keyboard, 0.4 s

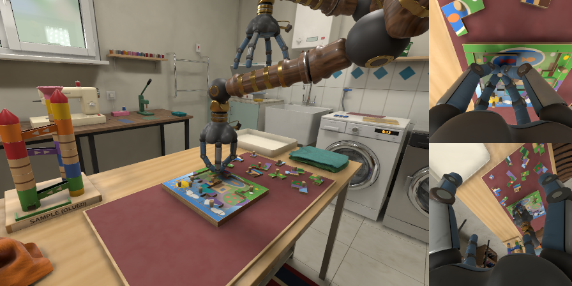R 184 -52 905, 0 100 0, -54 0 -84, 195, tips 0 -110 179, 109 0 179, 0 109 179, -109 0 179. L 20 324 717, 0 100 0, 100 0 -1, 7, tips 0 12 178, 14 0 178, 0 -14 179, -13 0 179. Camera 388, 1 30 95, 100 -3 0

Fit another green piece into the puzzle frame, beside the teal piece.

L> f4 s1 x7 middle 1 1 -1 ring 1 -1 -1
